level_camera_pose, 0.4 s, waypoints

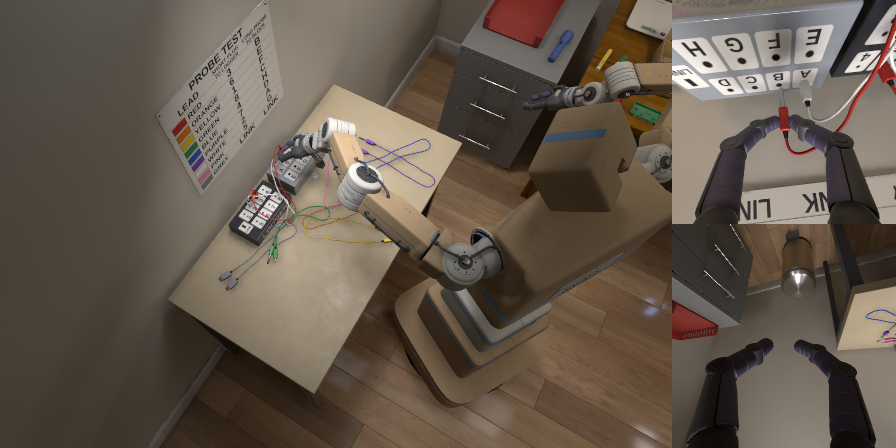R 598 1224 1011, -43 73 53, -79 -1 -62, 24, tips 0 -21 146, 0 20 147. L -189 1267 862, -64 70 32, -51 -8 -85, 6, tips 0 12 146, 0 -11 146. Base. Camera 1389, -2 90 43, 100 2 0
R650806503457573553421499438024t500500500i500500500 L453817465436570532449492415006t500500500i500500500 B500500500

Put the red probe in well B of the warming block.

L453820465436570532449492415000t500489495i500517492
